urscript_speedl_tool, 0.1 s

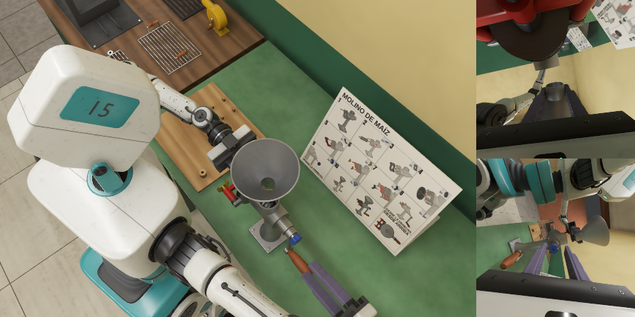R 84 1082 265, -61 1 79, 28 -93 22, 46. L -11 973 449, 62 1 -78, 78 -6 62, 44. Base. Camera 2096, -8 88 48, 100 9 0

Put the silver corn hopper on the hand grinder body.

speedl(in_tool([0.000, 0.000, 0.000, 0.00, 0.00, 0.00]), a=5) # right
rq_move(164) # right
speedl(in_tool([0.067, -0.022, 0.019, 0.04, 0.00, -0.13]), a=5) # left
rq_move(187) # left
set_base([0.000, 0.000, 0.00])
